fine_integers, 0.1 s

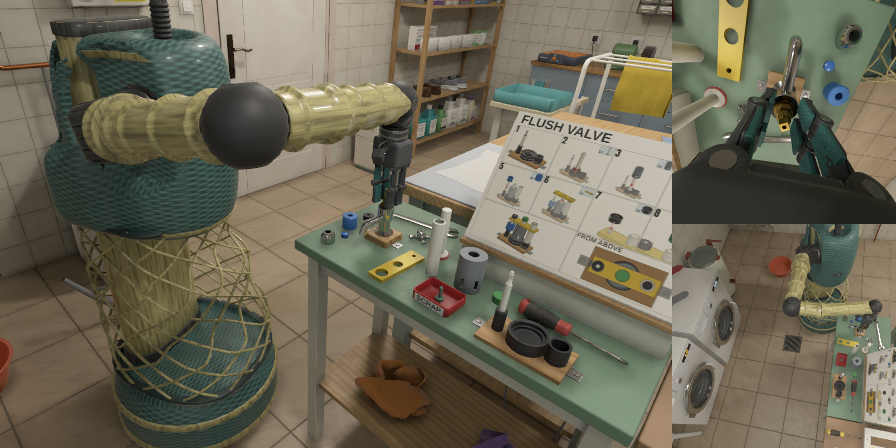R 617 70 121, -1 0 -100, -90 45 1, 30. Camera 880 -894 587, -33 81 -48, 92 40 3
61749,6956,12148,16508,-26657,-35,3034

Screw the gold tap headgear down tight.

61741,6911,12147,16796,-26481,-10,3036
